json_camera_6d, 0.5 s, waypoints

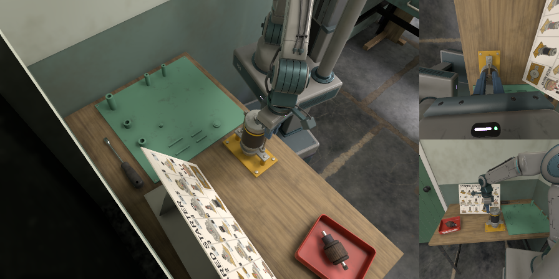R 171 -21 865, -1 52 86, -74 57 -36, 14. Camera 910, 1 -52 -86
{"arm": {"position": [0.171, -0.021, 0.865], "rotation": [0.675, 0.635, -0.375, -0.737, 0.574, -0.357], "gripper": 0.014}}

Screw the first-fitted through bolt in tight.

{"arm": {"position": [0.171, -0.021, 0.866], "rotation": [0.737, 0.583, -0.342, -0.675, 0.627, -0.388], "gripper": 0.000}}
